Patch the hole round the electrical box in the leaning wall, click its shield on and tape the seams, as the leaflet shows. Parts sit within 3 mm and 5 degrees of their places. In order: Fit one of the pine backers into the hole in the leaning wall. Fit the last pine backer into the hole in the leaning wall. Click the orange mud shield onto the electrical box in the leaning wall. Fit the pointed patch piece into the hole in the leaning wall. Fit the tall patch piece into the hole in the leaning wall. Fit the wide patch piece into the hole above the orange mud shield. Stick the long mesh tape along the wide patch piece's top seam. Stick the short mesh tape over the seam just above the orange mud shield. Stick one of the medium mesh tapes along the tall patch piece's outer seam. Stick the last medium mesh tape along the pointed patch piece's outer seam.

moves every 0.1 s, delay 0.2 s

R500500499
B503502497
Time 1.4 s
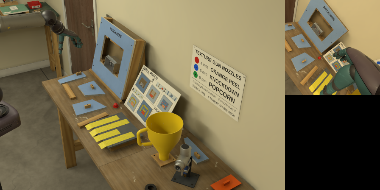C533 R401709689500600500563500577096t515488623i521606624m504606625r487607622l472604602e311653620

B511507489
B523514477
B535521465
B545527456
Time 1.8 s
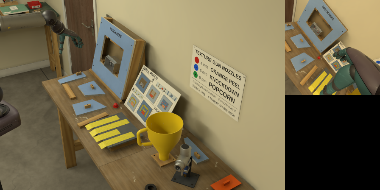C533 R405708690500600500566500575096t515488623i521606624m504606625r487607622l472604602e311653625

B553531449
B557533444
B558534442
B556533444
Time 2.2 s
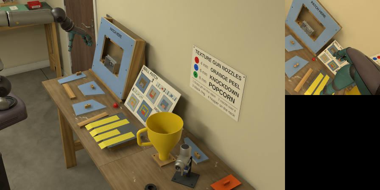C533 R420709701500600500577500564096t515488623i521606624m504606625r487607622l472604602e318653647

R500499498 B553530448
B546526454
B537522463
B526516474
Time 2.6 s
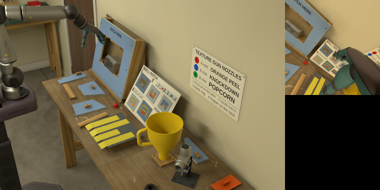C533 R435709707500600500584500554096t515488623i521606624m504606625r487607622l472604602e327653669

B514509486
hold
hold
hold
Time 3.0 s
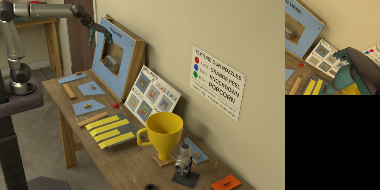C533 R441709708500600500587500549096t515488623i521606624m504606625r487607622l472604602e331653676

hold
hold
hold
hold
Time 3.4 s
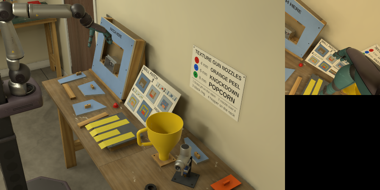C533 R440709707500600500587500550096t515488623i521606624m504606625r487607622l472604602e331653676

hold
R498517498501506500500t500511501i500489501m500488500r500488500l500491504
R497536497502512501500
R495558497503519502500t500513501i500487501m500488500r500489500l500493504
R495570496504524503500t500512500i500489500m500488500r500489500l501494503
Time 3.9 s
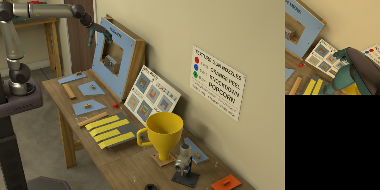C533 R440711707500600500588500547091t515493624i521599626m504600625r488600622l472600605e331653676

R496578496505526503500t500512500i500489500m500488500r500488500l501486503
R498582495505527504500t500512500i500490500m500488500r500488500l501489502
R500581495505526504500t500506500i500498500m500499500r500494500
R500579496504525504500t502526496i500487499m500493499r500495500l500497500
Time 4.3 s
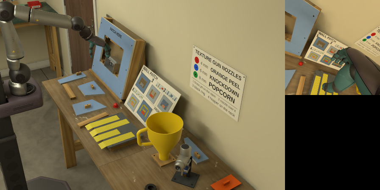C533 R439737706497600506598502519059t515510624i521584626m504584625r488584622l473584609e334653677

R500575497503524503500t500503500i500496500m500496500
R500572497502523503500t501516497i500489499m500492499
R500570497501523503500t499490501i500503500m500499500
R499570498500523502500
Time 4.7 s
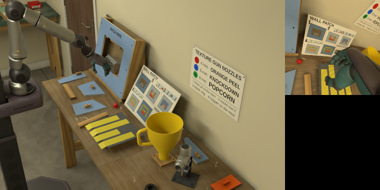C533 R439759706495599511600506495039t516523624i521576625m504578625r488580622l473582609e347654683

R498571498497524502500
R496573498496526501500
R494573498494528500500
R492572499493529498500
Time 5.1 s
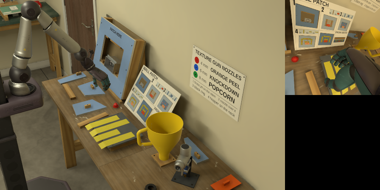C533 R439783705494599512595509470047t515516624i521578625m504578625r488579622l473581609e361662705

R488569499492529497500
R485564499492528497500
R483554499494525498500
R483544499496522499500
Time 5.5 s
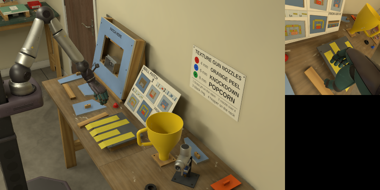C533 R437806705498600505580505441047t515516624i521578625m504578625r488579622l473581609e365685737

R486530499498516499500
R490519499499511500500
R494510499499506500500
hold
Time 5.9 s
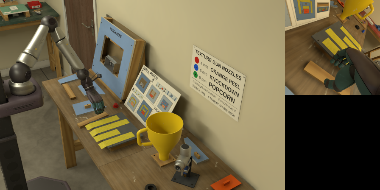C533 R432820705500600501564500423047t515516624i521578625m504578625r488579622l473581609e364699748

R499501499
hold
hold
hold
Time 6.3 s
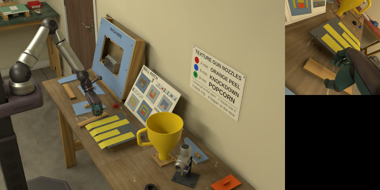C533 R431822705500600500561500421047t515516624i521578625m504578625r488579622l473581609e364700748

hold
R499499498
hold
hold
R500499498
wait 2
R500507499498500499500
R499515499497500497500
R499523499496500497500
